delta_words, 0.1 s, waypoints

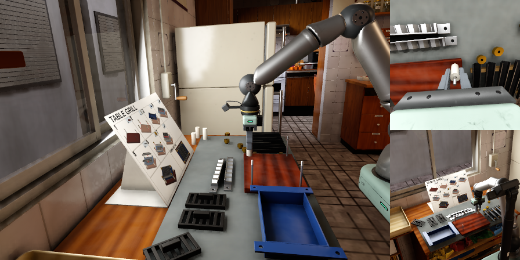R 188 337 900, 0 100 0, 17 0 99, 20. Base. Camera 410, -1 29 96, 100 5 0

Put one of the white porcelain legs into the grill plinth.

R right 0 tipaway 0 open 28 B500500500
